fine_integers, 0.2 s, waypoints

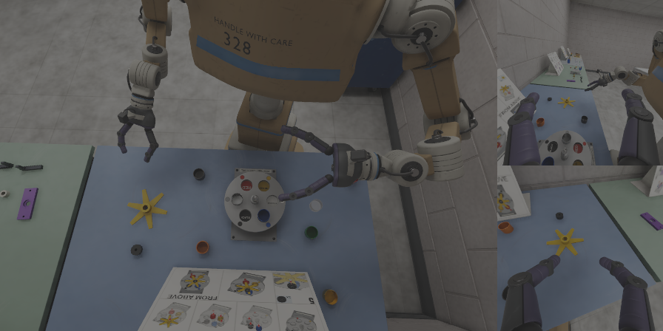R 343 -324 947, 76 -6 -65, -7 -100 1, 62, tips 0 -40 146, 0 39 147. L 318 117 1149, 23 -97 -7, -96 -24 17, 126, tips 0 75 146, 0 -74 147. Base. Camera 519 98 1630, -33 -11 -94, -30 95 0
34257,-32384,94699,28153,-903,13008,6182,0,-3982,14639,0,3860,14671,31802,11709,114889,15005,-9868,12221,12610,0,7457,14601,0,-7409,14653,0,0,0

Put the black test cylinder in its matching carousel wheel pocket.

33056,-28444,93561,29003,1421,12934,6439,0,-4117,14586,0,4067,14666,31811,11709,114888,15005,-9873,12228,12610,0,7458,14600,0,-7410,14652,-1,-1,0
